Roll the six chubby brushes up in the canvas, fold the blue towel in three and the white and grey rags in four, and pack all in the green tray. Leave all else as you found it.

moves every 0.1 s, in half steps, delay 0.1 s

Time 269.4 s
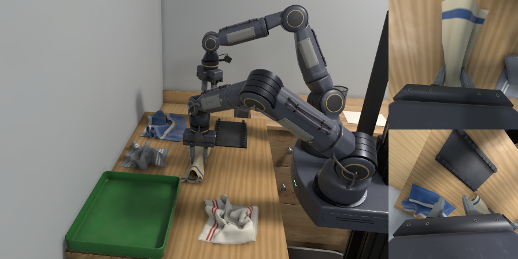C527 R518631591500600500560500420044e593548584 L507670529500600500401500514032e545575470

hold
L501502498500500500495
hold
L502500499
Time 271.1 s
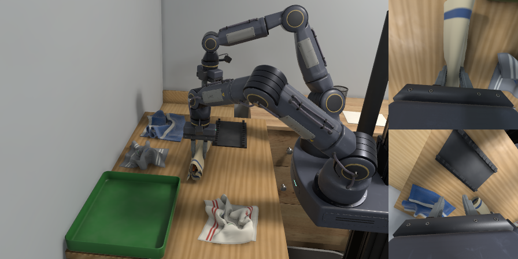C527 R518631592500600500560500420044e593548584 L507663529500600500401500514028e548572469

L502496499
hold
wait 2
R502498499500498500492 L501492498
L501484498500498500500
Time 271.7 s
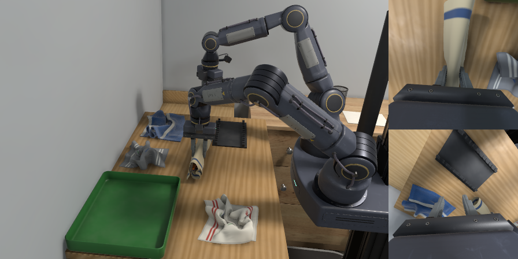C527 R518631592500600500560500420044e592548584 L507662529500600500401500514028e548572469

R501498502 L501472496
R499500504500498500500 L501462496500496500500
R496500507500496500494 L495454489
R494502508500494500500 L494452485500494500495
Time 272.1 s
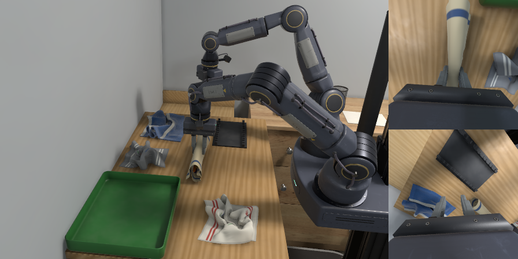C527 R517631592500600500561500421036e592548585 L507657528500600500401500513024e549570469

R494502508500494500500 L493462481500486500500e506492484
R497500505 L497482488500486500500
L500496494500492500495
hold
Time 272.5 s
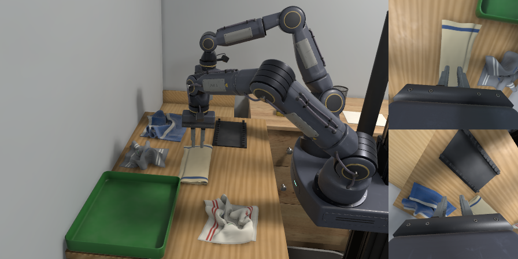C527 R516631594500600500564500423030e591549585 L506650526500600500400500506019e551568466

L502498499500500500496
hold
L502498499500500500497
hold
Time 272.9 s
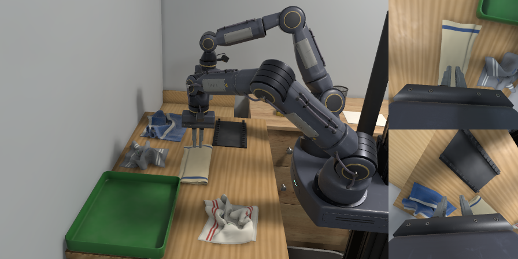C527 R516631594500600500564500423030e591549585 L506650526500600500400500505010e551568466

R502498499500500500497 L502498499500500500525
R501500496500498500500 L501500496
R497504490500494500500 L498500494
R492510479500488500500 L493500489500502500500
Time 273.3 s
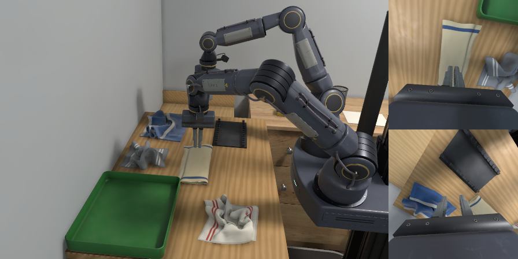C527 R516631594500600499564499423027e590549585 L506650525500600499400500505019e551568466

R486516471500482500500 L489500482500504500500
R478522458500476500500 L485502475500504500500
R474526451501472502500 L482504472500504500500
R473530445501468502500 L480504470500506500500
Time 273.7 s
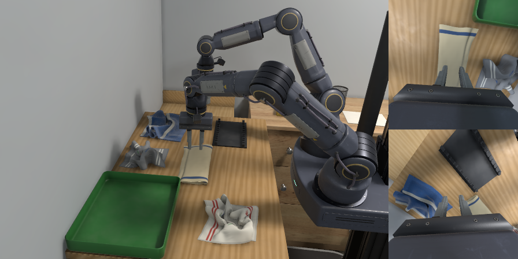C527 R512635587501600500574499433027e585552583 L503650522500600500400500507028e550569464

R472530443501466502500 L480504470500506500500
R472532443500466500500 L480506470501506502500
R473534447500466500500 L481508470501506502500
R474538451500468500500 L480512470
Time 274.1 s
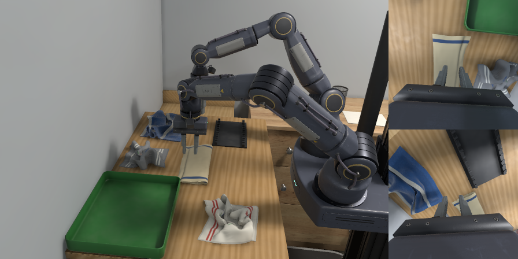C527 R506641577500600500587500450027e580555580 L498652517500600500401500511028e549570461

R475542455501472502500 L477516469500502500500
R475548455501474502500 L477522469
R476550459500476500500 L477524469500502500500
R480546464500478500500 L478524473
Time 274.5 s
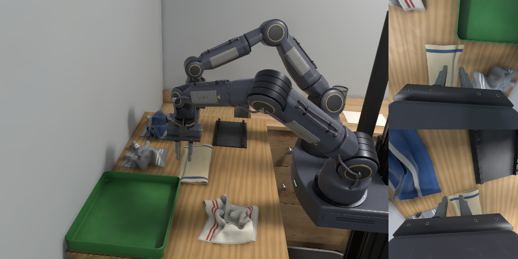C527 R501651567500600500595500470027e572560577 L493655510500600500401500513028e548572459

R483542467500480500500 L481522474
R489530476500486500500 L487516481
R493518483500490500500 L492508488
R498508492 L496502495500502500500
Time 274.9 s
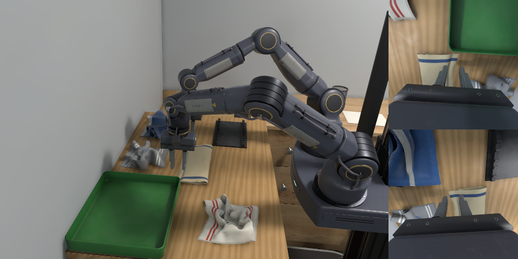C527 R496660560501600500599499484027e565567573 L489660505500600500401500514028e546576457

hold
L502500501
hold
hold
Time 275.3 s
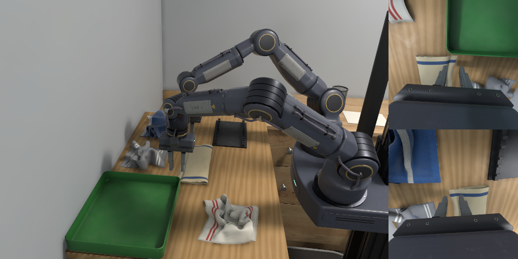C527 R496661559500600500599500486027e565567573 L488661505500600500401500515028e545576457

L502498499
R502500499
R500502500 L501500498
R500506500 L501504498
R500510500 L499512496
R499516498 L498518494
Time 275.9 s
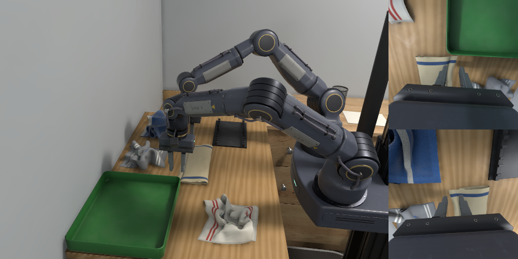C527 R496661559501600500599500486027e565568573 L488661504500600500401500515028e545576457

R497524497 L498524492
R495526497 L498526492
R498522499 L499522496
R500516500 L501516498
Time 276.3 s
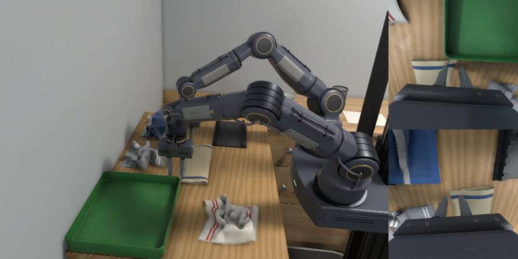C527 R495666559501600500599499486027e563570572 L487666503500600500401500515028e544579456

R502512499 L502510499
R504510501 L502510499
R502508501 L502510499
R502506501 L502508499
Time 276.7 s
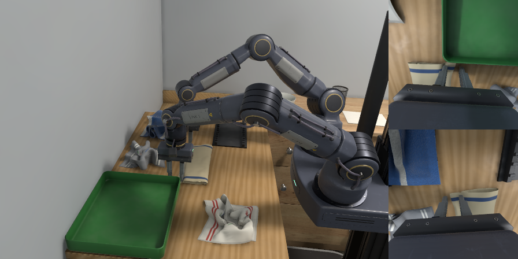C527 R495669559500600500599500486027e562572572 L487669503500600500401500515028e543580456

R502504499 L502504499
R502502499 L502502499
hold
hold
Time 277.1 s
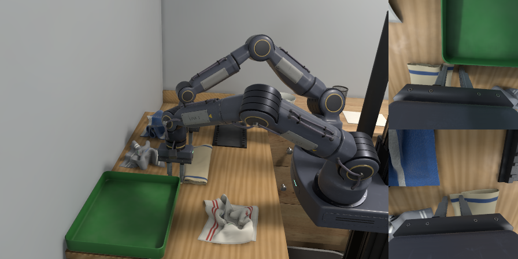C527 R495670559501600500599500486027e561572572 L487670503500600500401500515028e543580456

R502502499499500502497 L502500499500500500497
hold
hold
R502502499500500500496
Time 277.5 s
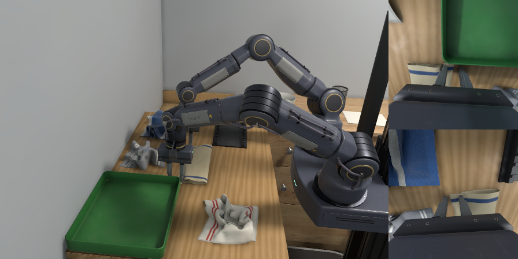C527 R495670559500600500599500486025e561572573 L487670503500600500401500515028e543580456

R502502499500500500497
L502500501500500500497
R500502500501500502497
L500500500501500502497
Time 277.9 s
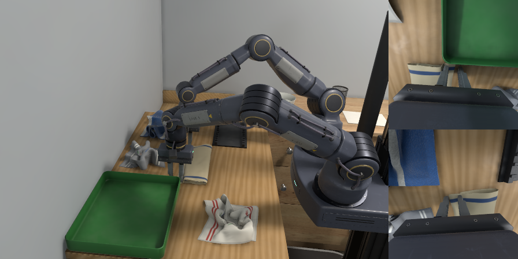C527 R495670559500600500599500486019e561572573 L487670503500600500401500515022e543580456

R501502502500500500497
L502502499500500500497
R500502500500500500497
L502500499500500500497
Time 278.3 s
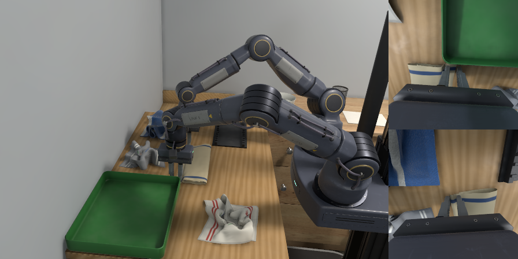C527 R495670559501600500599499486013e561572572 L487670503500600500401500515017e543580456

R502502499501500502497
L500502500500500500497
R502502501501500502497
L502500501501500502497
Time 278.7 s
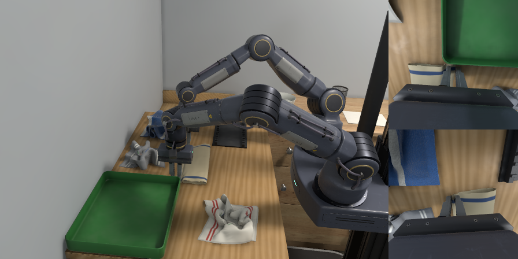C527 R495670559500600501599500486006e561572572 L487670502501600500401501514012e543581456

R500502500498500501497
L502502499500500500497
hold
hold
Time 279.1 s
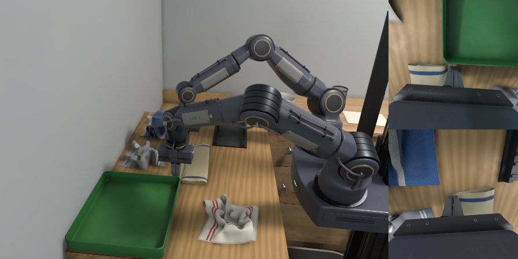C527 R495670559500600500599500486003e561572573 L487670503500600500401500515000e543580456

hold
R502502501500500500508
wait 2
R501502502501500502508
hold
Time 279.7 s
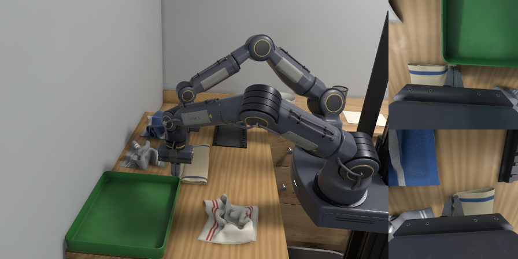C527 R495670559500600500599500486004e561572573 L487670503500600500401500515000e543580456

hold
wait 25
L500502500
hold
L496502501
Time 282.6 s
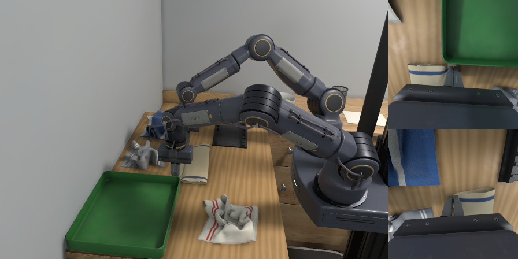C527 R495670559500600500599500486005e561572573 L487670503500600500401500514000e543581457

L492502502
L490502503
L488502501
L490498501
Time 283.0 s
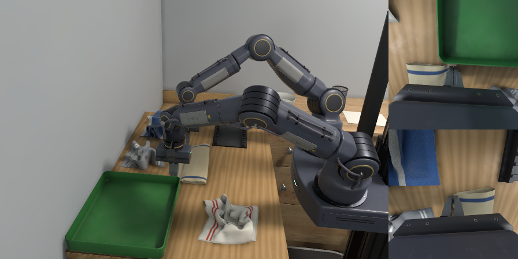C527 R495670559500600500599500486005e561572573 L485670503500600500401500515000e542582457

L494496502
L499492502
R502502501500500500500 L501488502
hold
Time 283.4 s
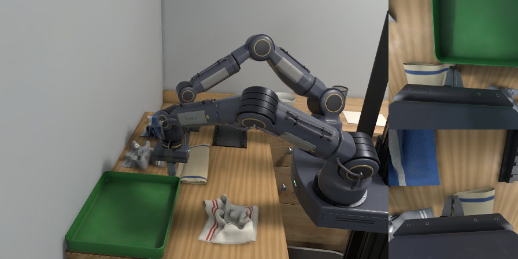C527 R495670559500600500599500486005e561572573 L484669503500600500401500514000e542582458

L500492500
hold
hold
hold
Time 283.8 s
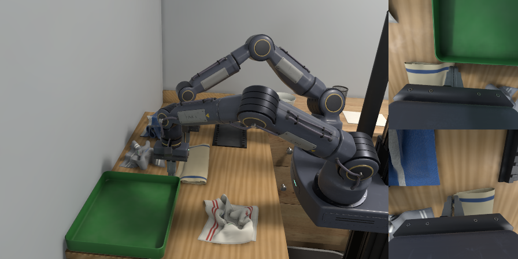C527 R495670559500600500599500486005e561572573 L484668503500600500401500515000e542582458

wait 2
L504500501500500500530
hold
L506498500
L510496499
L512496499
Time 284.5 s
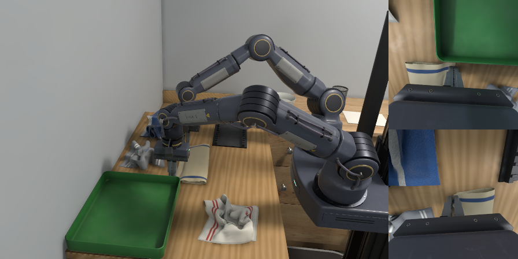C527 R495670559500600500599500486005e561572573 L485668503500600500401500515008e542581458

L512498499
L512498497
L512498497
L508496500
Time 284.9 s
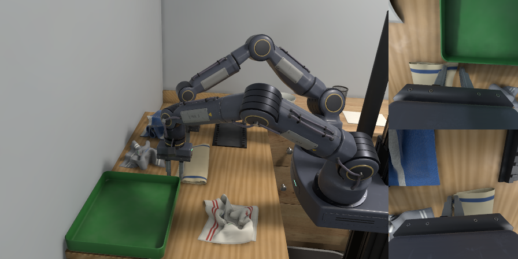C527 R495670559500600500599500486005e561572573 L487668502500600500401500514030e543580456

L506498500
hold
hold
hold
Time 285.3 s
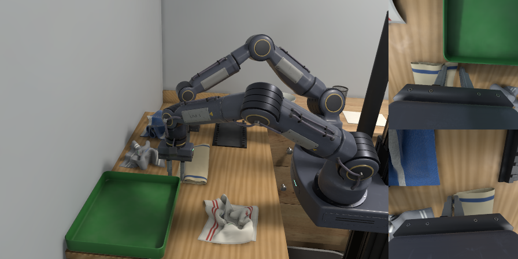C527 R495670559500600500599500486005e561572573 L487668502500600500401500514030e544579456

hold
hold
L501498502
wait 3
L502500501500500500497
L504500501
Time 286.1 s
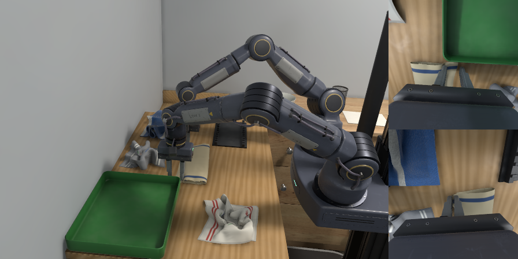C527 R495670559500600500599500486005e561572573 L487668503500600500401500514030e543579457

hold
L504498499501500502496
hold
hold
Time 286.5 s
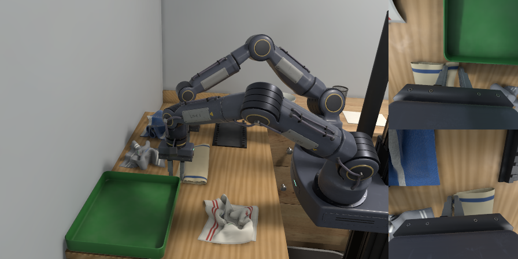C527 R495670559500600500599500486005e561572573 L488668503500600500401500515026e544579456

L504500501
L508502500
L508504500
L506506498
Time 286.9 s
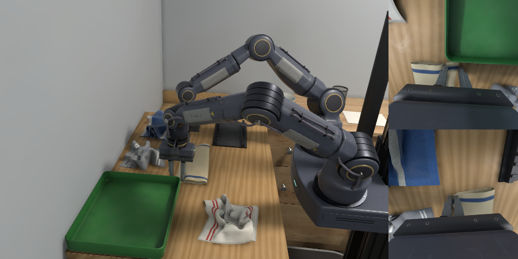C527 R495670559500600500599500486005e561572573 L489668503500600500401500515026e544579456

L502508499
L502508499
L502506501
L502504501
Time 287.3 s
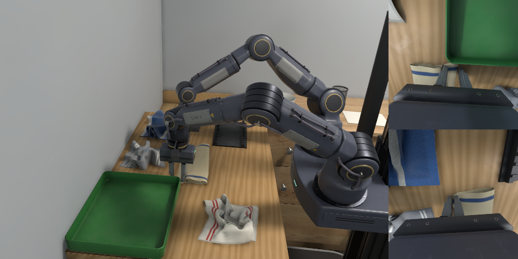C527 R495670559500600500599500486005e561572573 L489670503500600500401500515026e544579456

hold
hold
hold
L502502499500500500497
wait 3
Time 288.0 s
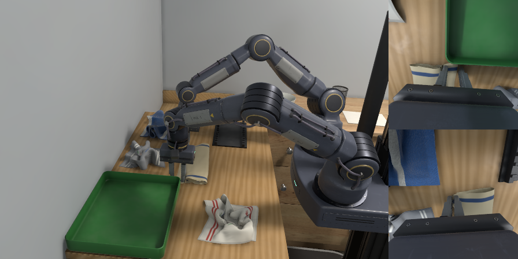C527 R495670559500600500599500486005e561572573 L489670503500600500401500514026e544579456

L502502501500500500497
hold
L502502501500500500497
hold
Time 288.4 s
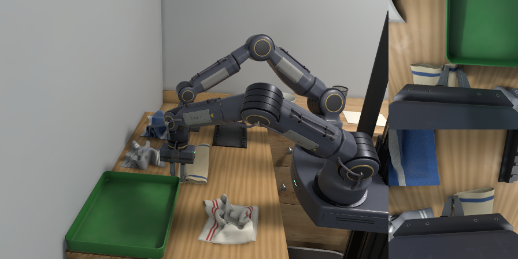C527 R495670559500600500599500486005e561572573 L489670503500600500401500514020e543579456

L500502500500500500497
hold
L502502499500500500497
hold
